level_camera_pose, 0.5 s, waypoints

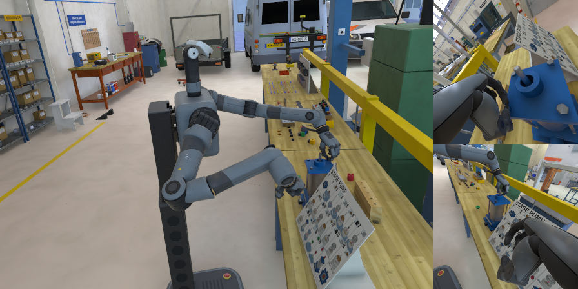R 212 650 1043, -22 91 35, 84 -1 55, 11, tips 17 28 107, 26 65 108, 6 44 75, -13 40 67. L 506 709 1432, 3 100 -5, -45 6 89, 1, tips 17 -32 107, 25 -57 109, 6 -43 71, -13 -40 63. Base. Camera 933, -3 38 92, 100 7 0
R553663511478591535584499555011t500500500i500500500m500500500r500500500 L626677608503600495455506589001t500500500i500500500m500500500r500500500 B500500500

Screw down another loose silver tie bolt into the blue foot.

Rt501500500 L626677609504600496437506577011t500505500i501492500m500499501r500500501
